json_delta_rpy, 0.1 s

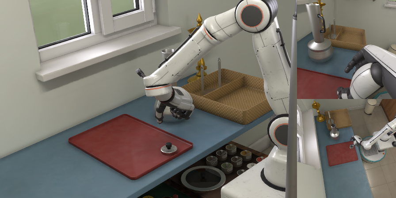R 586 12 144, 48 -6 -88, -11 -99 1, 31, tips 21 30 177, 22 103 178, 9 62 105, -14 57 94, -31 56 84. Camera -629 1104 951, 70 -58 -41, -66 -75 -8

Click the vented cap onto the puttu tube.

{"arm": {"position": {"x": -5.2, "y": 5.4, "z": -17.4}, "grip": 0.22}}
